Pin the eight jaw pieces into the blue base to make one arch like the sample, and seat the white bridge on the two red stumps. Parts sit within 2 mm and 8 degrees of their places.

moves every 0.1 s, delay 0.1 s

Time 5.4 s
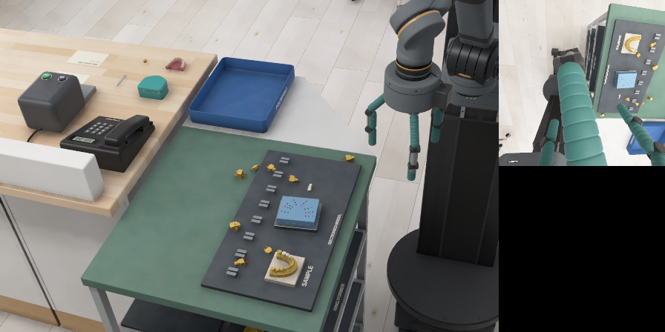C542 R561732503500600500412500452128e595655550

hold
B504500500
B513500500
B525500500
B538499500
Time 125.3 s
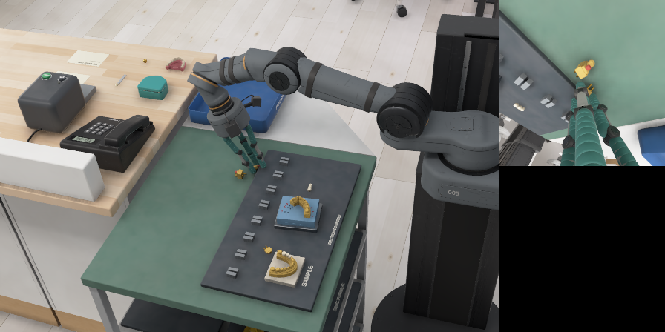C542 R479815595536593488412538527022e504730581

hold
R500499500500500500494
R500495500
R500490500
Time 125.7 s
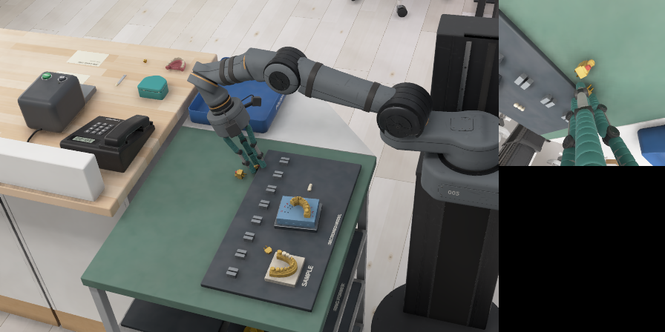C542 R479814595536593488412538527021e504729581

R500488500
R501489500500500500505
R501493500
hold
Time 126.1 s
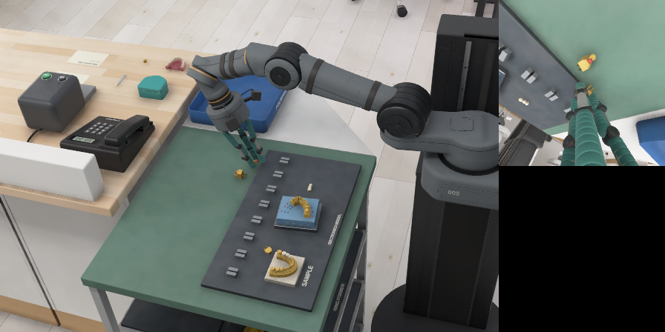C542 R479809596536593488411537527021e505726581

hold
hold
hold
hold
R500496496498506501500
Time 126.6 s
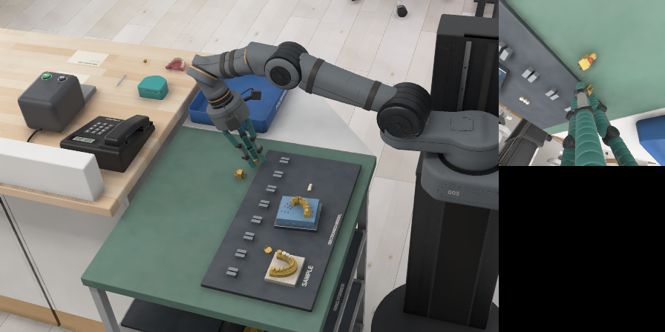C542 R479809595536593488411538527021e505726581

R501493490494513501500
R503493483490522500500
R504495477486530499500
R504495474484533498500
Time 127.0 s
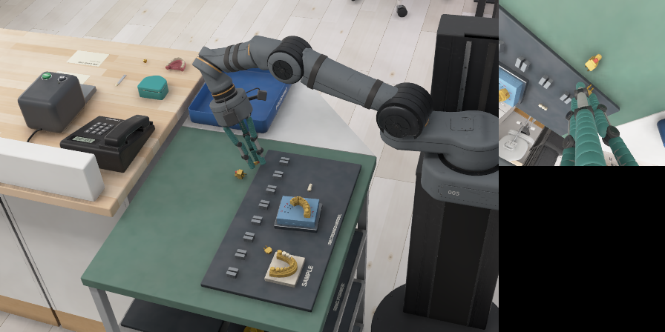C542 R480807590530591471420541544021e507724584

R504495474483533496500
R503495474482532493500
R503495474480531491500
R504496473479529489500
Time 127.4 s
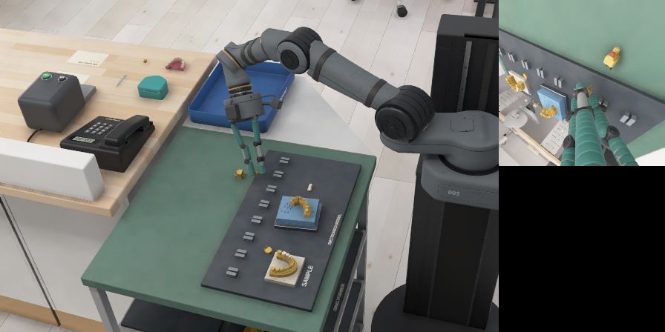C542 R481805578513577437452560564021e513723591

R504496473478527488500
R504496473477525486500
R504497473476523484500
R504498473475521483500
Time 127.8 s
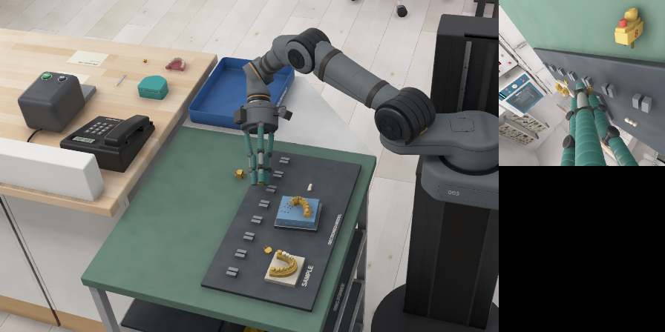C542 R482803566495550413491586550021e518728598

R503500474476518484500
R502504483485511490500
R501507493494505496500
R501506499499501499500
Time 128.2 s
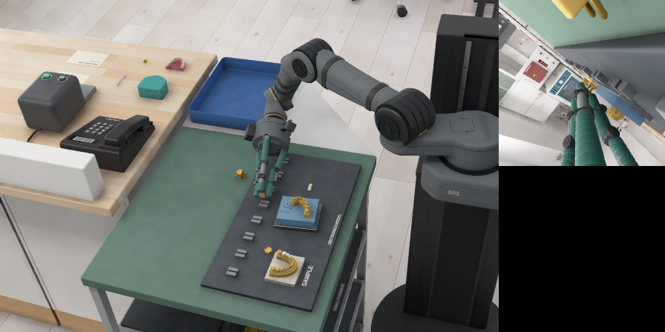C542 R483804557481525405517596522021e520737601

hold
hold
R500500500500500500500
hold
hold
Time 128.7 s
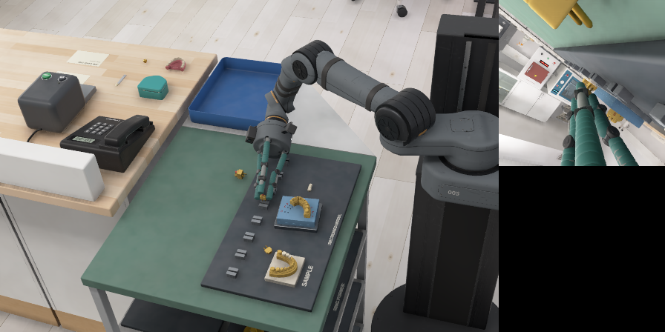C542 R483805557481525405517596522021e521739602

hold
R500501500
R500502500500501500500
R500503501500502500500
R500504501
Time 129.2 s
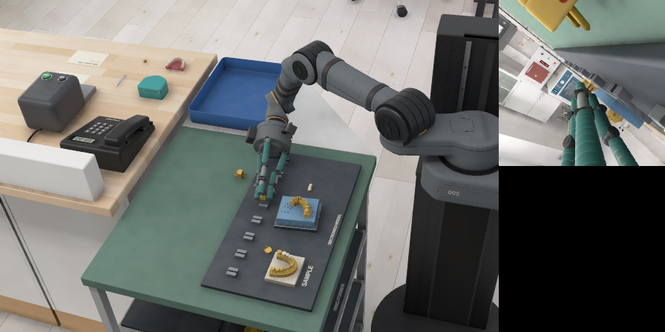C542 R483805557480525405517596521021e521739602

R500504500
R500504500
R500504500
R501504500
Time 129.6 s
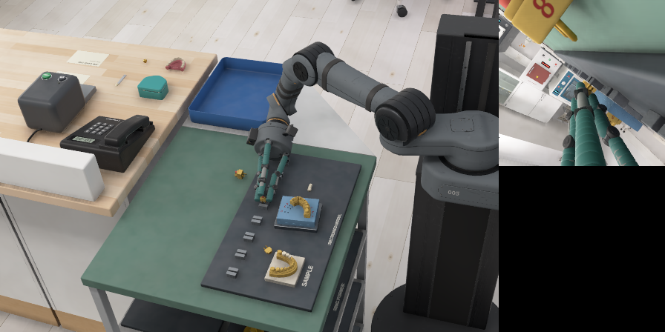C542 R483807558479525405518596521021e521740602

hold
R500501500
hold
hold
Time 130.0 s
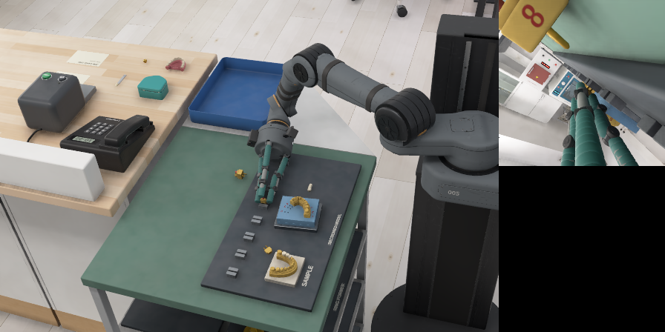C542 R484808557479525405518596521021e521741602

R500500501500500500510
R500500501500500500507
hold
hold
hold
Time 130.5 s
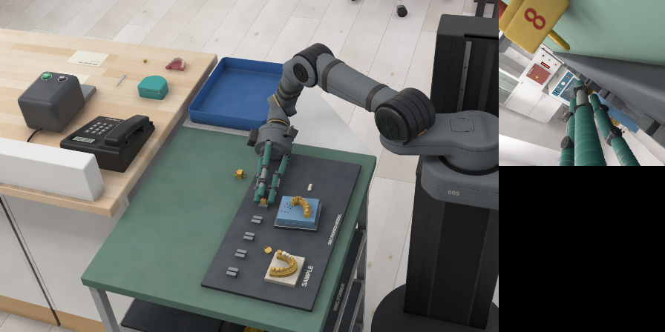C542 R483808558479525405518596521028e521741602

hold
R500499499
R500494499
R500488500502500502500
R500486500509497508500
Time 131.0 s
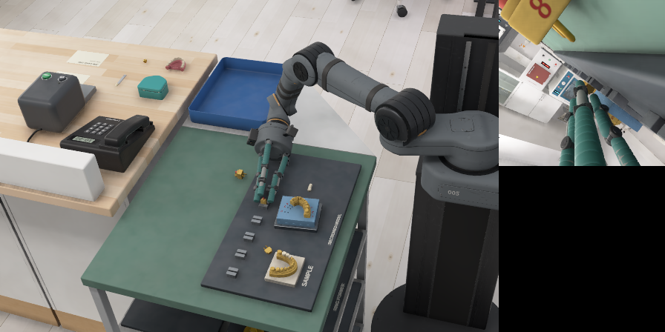C542 R483806557479525405517596522028e521740602

R500487500516493516500
R500491499522489521500
R500496499525486523500
R500498498525483523500
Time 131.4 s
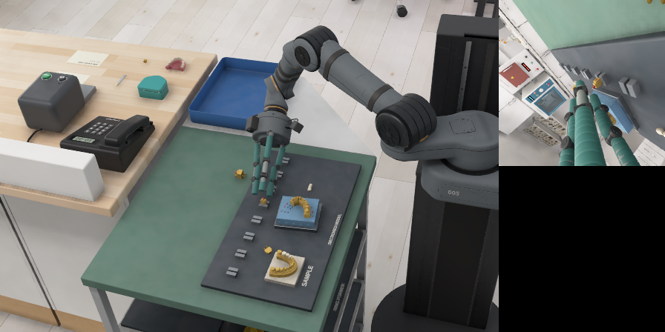C542 R483802557481545413489587548028e522725595

R500499498525481521500
R500500498525479520500
R500500498525478519500
R499500498525476516500
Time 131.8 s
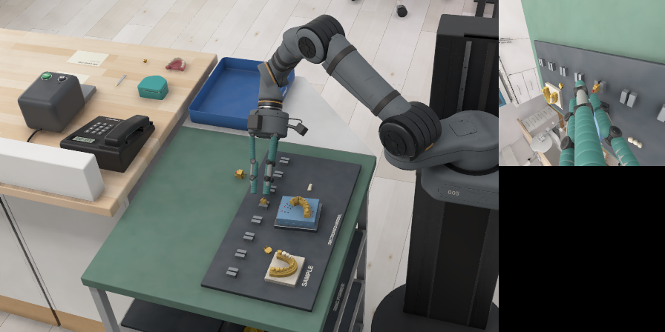C542 R483801557485571431448554566028e524709580

R499500498524474514500
R499500498524472512500
R500501498523472510500
R500501498523471508500
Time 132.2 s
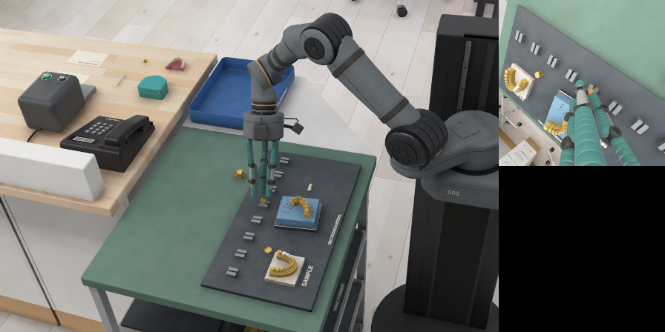C542 R483801556491590456416517551028e526699563

R500501497523470506500
R499501497522469503500
R499502497521470501500
R499503498516476500500
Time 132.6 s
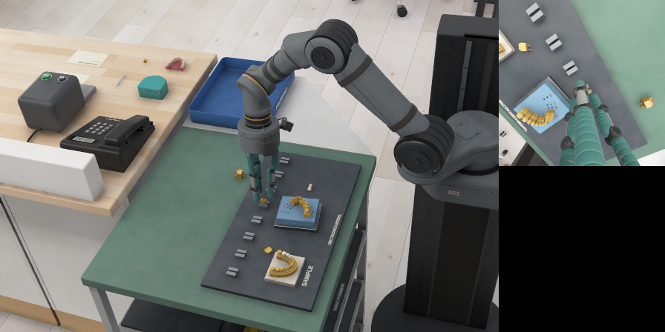C542 R483802555497599486400499509028e527694546

R499503498511484499500
R500502500506492498500
hold
R500500500
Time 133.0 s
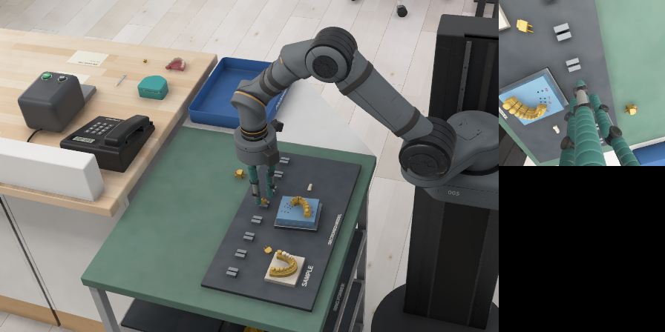C542 R483803554500600500401500488028e527693538

hold
hold
R500504500
R500508500
R500513500
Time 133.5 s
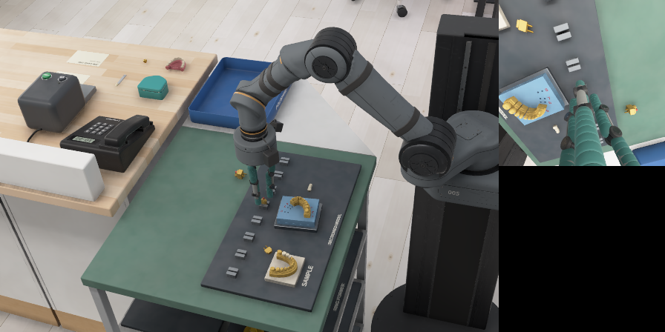C542 R483804554500600500401500488028e526694538

R500515500
R500511500
R500505500
R500502500
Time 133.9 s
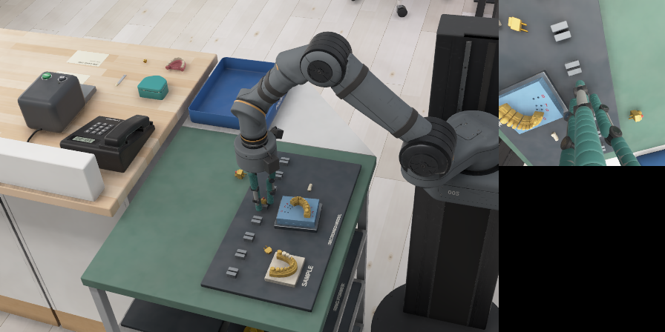C542 R483809554501600500401501488028e524696539

hold
hold
R500500500500500500497
hold
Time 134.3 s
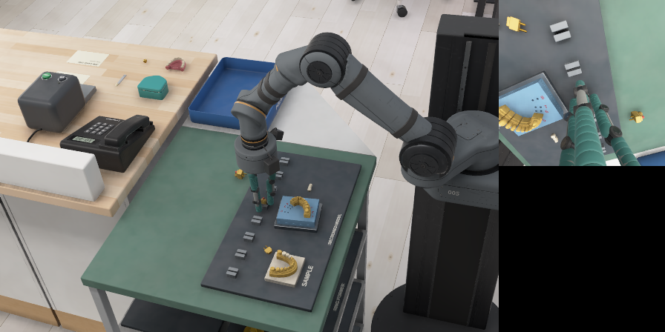C542 R483810554500600500401500489028e524697539

R500500500500500500491
hold
hold
hold
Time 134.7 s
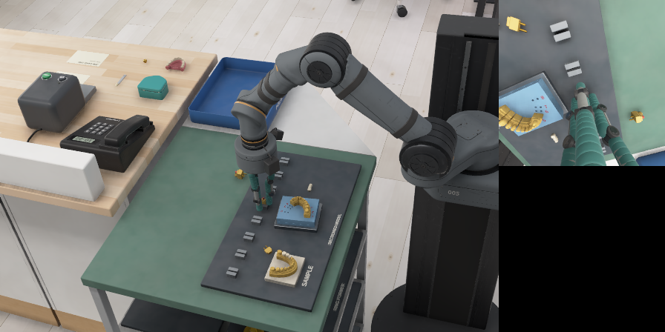C542 R483810554500600500401500489020e524697539

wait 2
R500493500500500500493
R501485499
R503476498500502500500
R506469496500504500500
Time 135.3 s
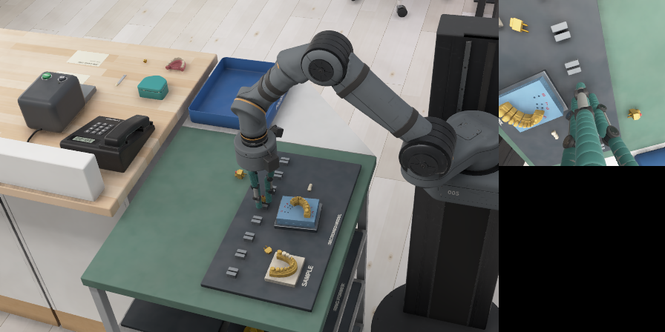C542 R483806554500600500401500489020e525695538

R517470490501510499500
R527476483502516498500
R532486479503519497500
R531497480503519497500e520494480
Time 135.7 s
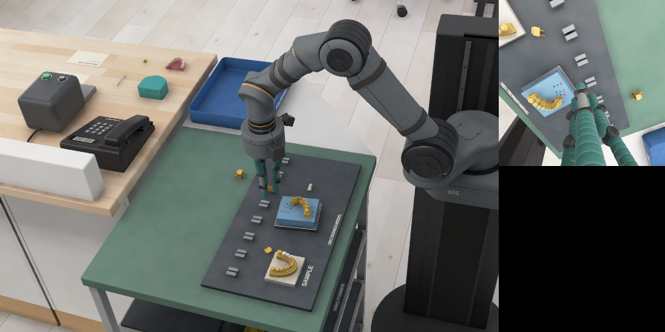C542 R489794550500600501400500504019e535686533

R519511488501512498500e508503489
R508520496500505498500
R501519500500501499500
R499513500
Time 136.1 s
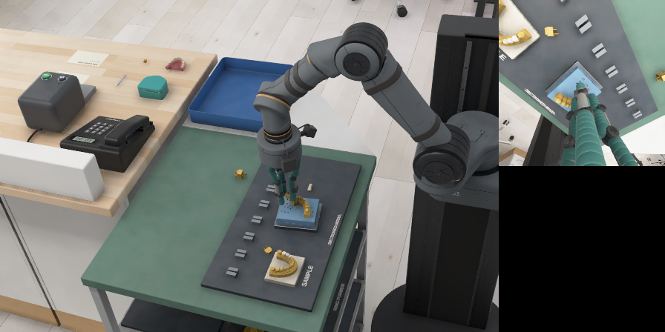C542 R498797544504600503403503522019e539686527

hold
R501501499
R500500500
hold
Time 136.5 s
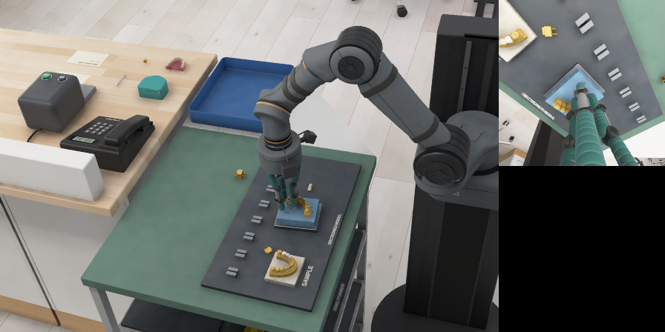C542 R498800544504600503403503522019e538688528

hold
hold
hold
R501500501
R502501502
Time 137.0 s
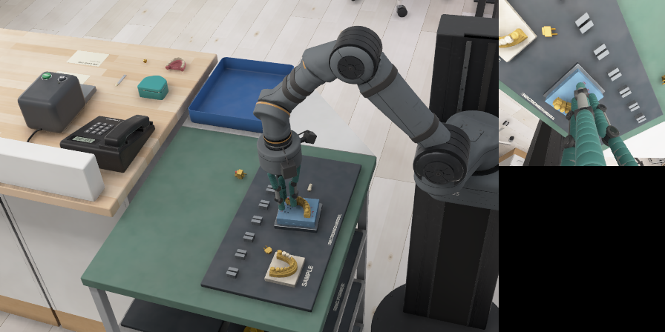C542 R498800544504600503403503522019e538688528

R502501503
R502501503
R502501503
R501502501
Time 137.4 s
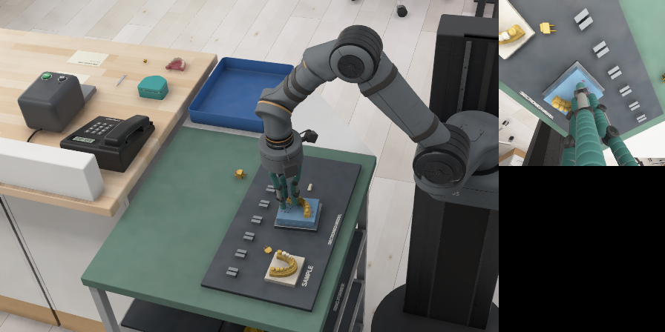C542 R499801545504600503402503522019e538688528

R500502500
R500502500
R500503500
R500504500499500500500
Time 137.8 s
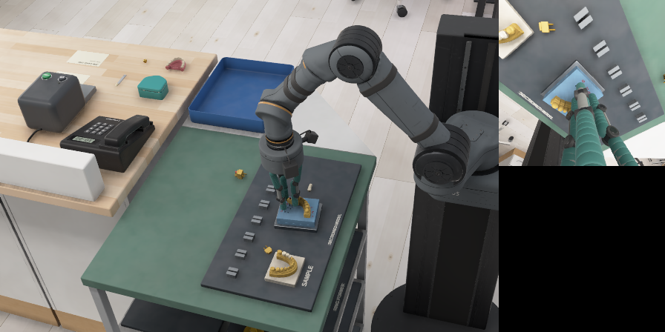C542 R499802545504600503402503522019e538688529

R501504500498500501500
R501504501497500502500
R500504501497500502500
R500504501498500502500
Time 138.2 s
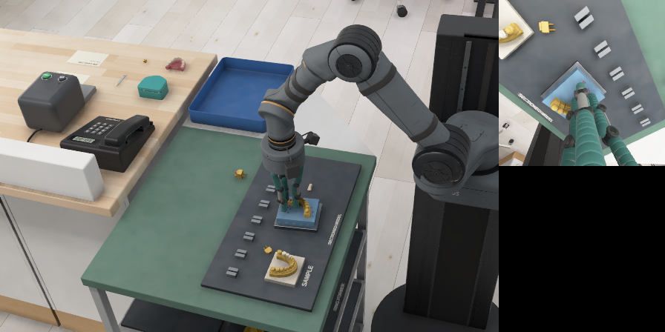C542 R500804545502600500402502522019e537688530

R500503501
R500501500499500501500
hold
hold
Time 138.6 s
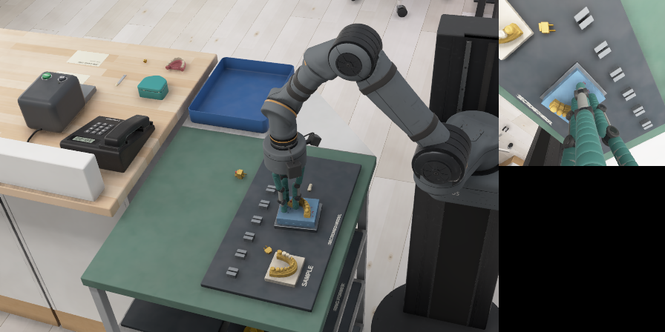C542 R500805546500600498402500522019e538688531

R500500500500500500510
R500500500500500500506
hold
hold
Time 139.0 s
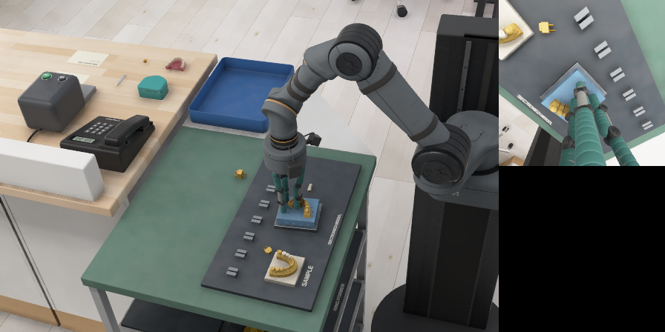C542 R500805546500600498402500522026e538688531

hold
R500494500
R499488498
R494487490500497500500
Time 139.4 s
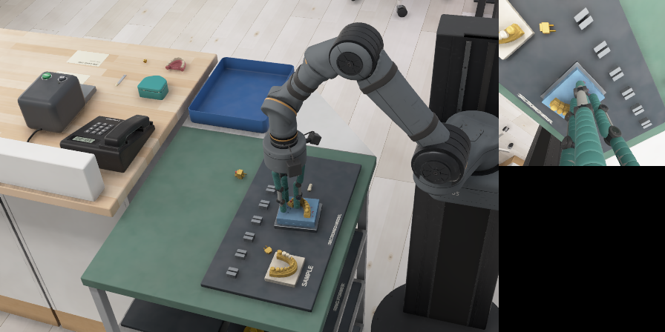C542 R499803546500600498402500522026e538688531

R488490479501493500505
R482500467501489499500
R477509458501487499500
R475513455500486500500
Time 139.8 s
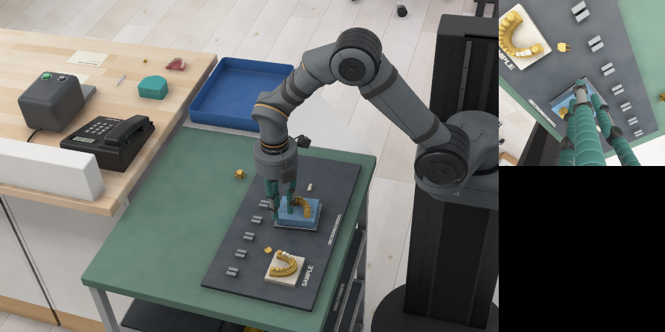C542 R493801535501600499400501510031e537688526

R477513458500486501500
R485513473500491501500
R493512488500496501500
R497507497
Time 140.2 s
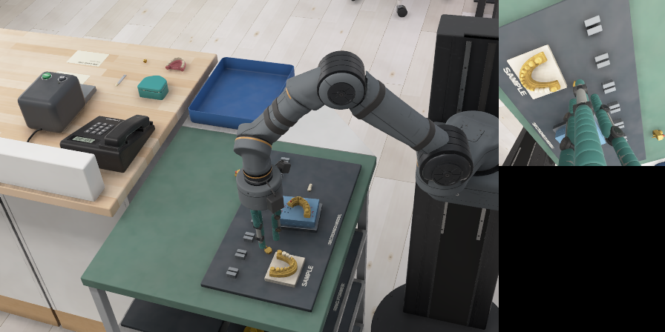C542 R485806520501600500400501493031e529694517

hold
hold
R500502500
R500506500499499500500
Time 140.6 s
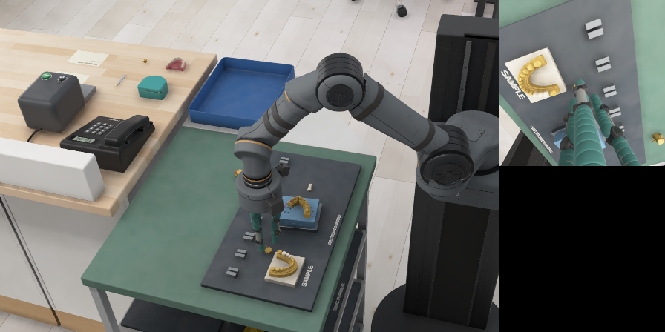C542 R484808519500600500400500493031e529695516

R500511500
R500513501
R500510500
R500504500500500501494
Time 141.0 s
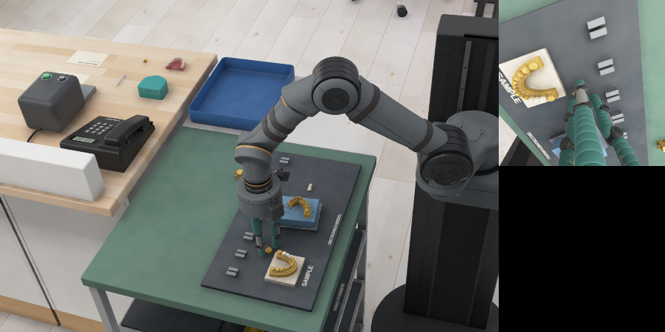C542 R484812520501600499400501492031e527697517

R500501500
hold
R500501500
R500501500500500500495
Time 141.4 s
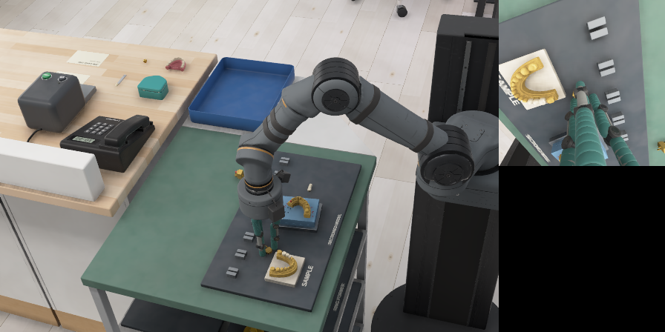C542 R484813519500600499400500492025e527698517

hold
hold
hold
R500499500500500499494
R499497501500504499500
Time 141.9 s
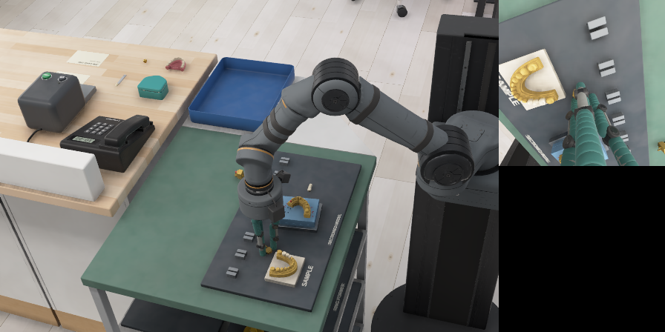C542 R484813519500600499400500492021e526698517

R498496502500509500500
R495498504500520500500
R493500505501528500500
R494502504501520500500
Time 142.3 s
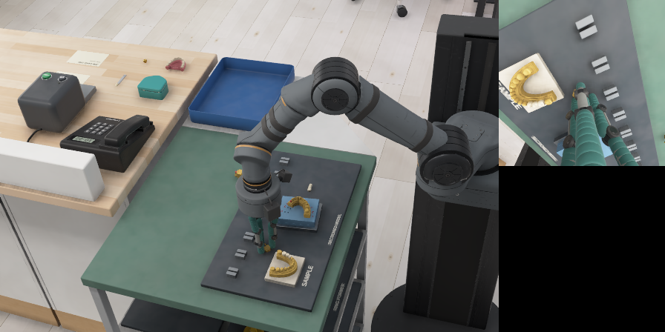C542 R483812520500600499400500508020e526698517

R497503502500508501500
hold
hold
R500500500500500500500
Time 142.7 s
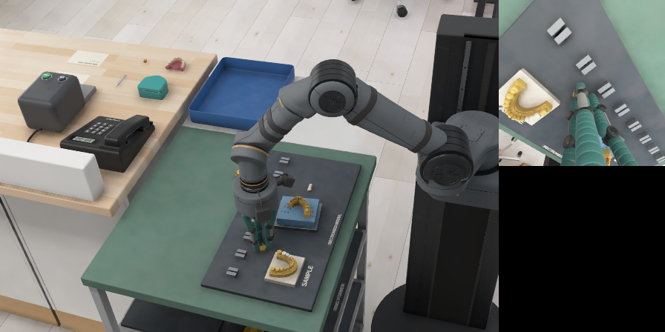C542 R482813522500600500404500527020e525699518

hold
R500500500500500500510
R500500500500500500507
hold
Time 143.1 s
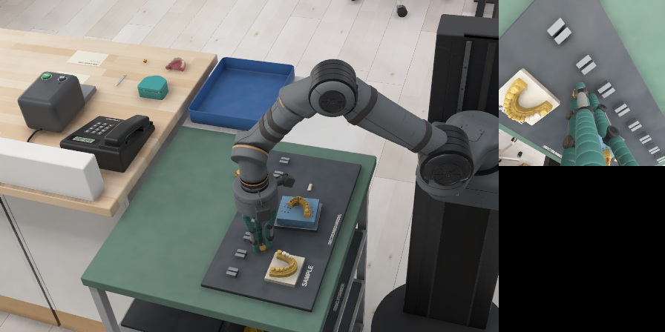C542 R482813522500600500404500527024e525699518

hold
R500499500
R500494500
R500488499500503500500
R501484497500518500500
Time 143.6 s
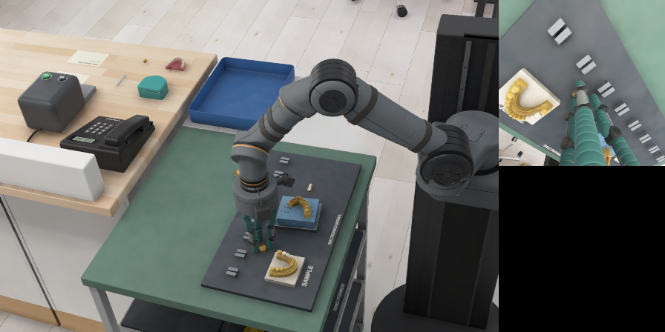C542 R482812522500600500404500527027e526699518

R502483495500533500503
R502484494500539499500
R502486493500541499500
R501488493500542500500
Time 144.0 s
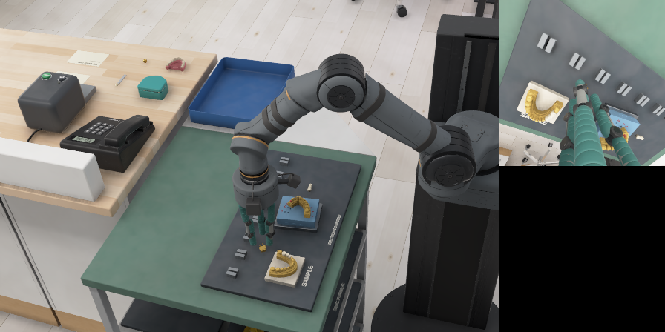C542 R482805520500600500423500564030e529695516

R501489494500539500500
R501496495500528500500
R501503498500516500500
R500504499
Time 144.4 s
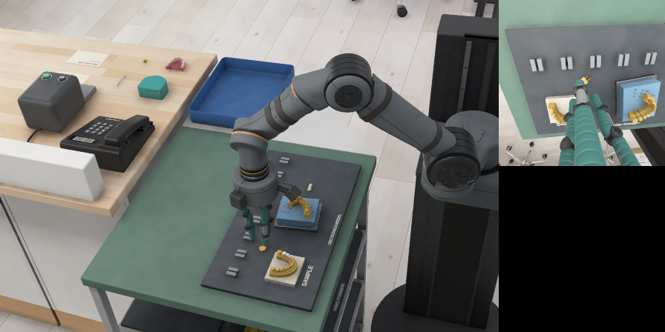C542 R483800517500600500468500595030e532694514

R500502500500501500500
hold
hold
R500503500500500500500
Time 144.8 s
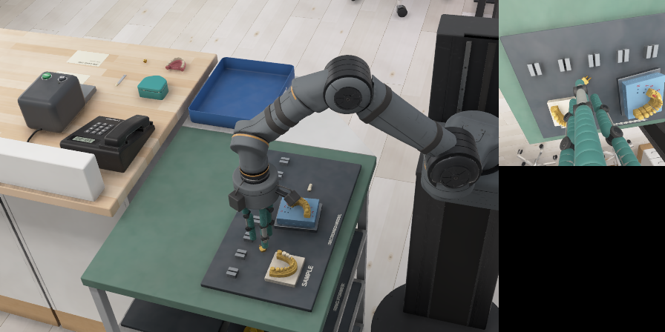C542 R483802517500600500474500597030e532695514

R500508499500501500500
R500514499
R500518500
R500520500
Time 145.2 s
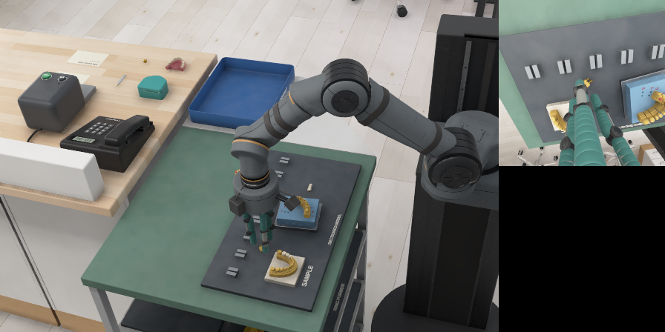C542 R483806517500600500475500597030e531697514

R500518500
R500512500
R500506500
R500502500
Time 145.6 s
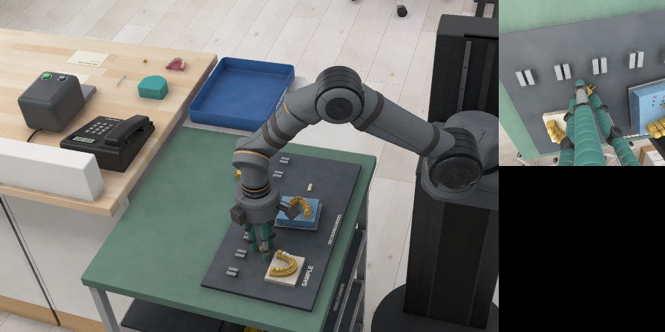C542 R483813517500600500475500597030e528701514

hold
hold
R500500500500500500494
hold
hold
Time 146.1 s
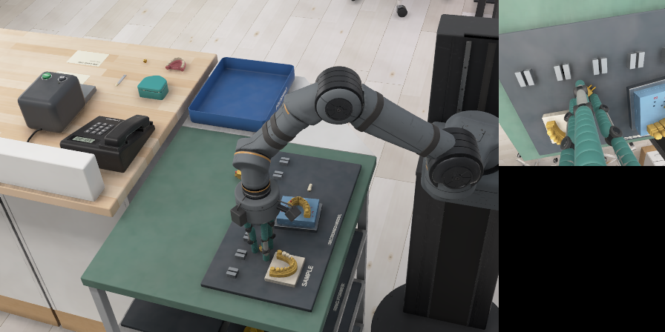C542 R483813517500600500475500597025e528701514

hold
R500500500500500500493
hold
hold
